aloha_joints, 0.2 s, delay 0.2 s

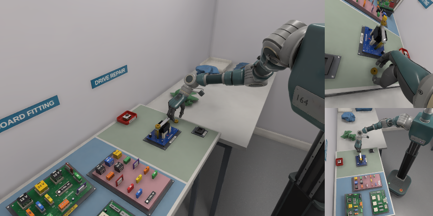R joints -36 42 40 73 93 -60 -77, 235 -580 36, 0 -1 -100, 94 33 -1, 38, tips 15 20 124, 24 74 126, 6 73 125, -10 40 66, -21 39 60. Torso joints 889. Base. Camera 542 304 681, -21 -82 -53, -97 24 1
[-0.631, 0.740, 0.693, 1.272, 1.619, -1.045, -1.344, 0.39, 0.015, 0.020, 0.124, 0.024, 0.074, 0.126, 0.006, 0.073, 0.125, -0.010, 0.040, 0.066, -0.021, 0.039, 0.060, 0.889, 0.000, 0.000, 0.000]

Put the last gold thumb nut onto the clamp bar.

[-0.584, 0.727, 0.658, 1.209, 1.616, -1.034, -1.392, 0.40, 0.015, 0.020, 0.124, 0.024, 0.074, 0.126, 0.006, 0.073, 0.125, -0.010, 0.040, 0.066, -0.022, 0.040, 0.059, 0.889, 0.000, 0.000, 0.000]
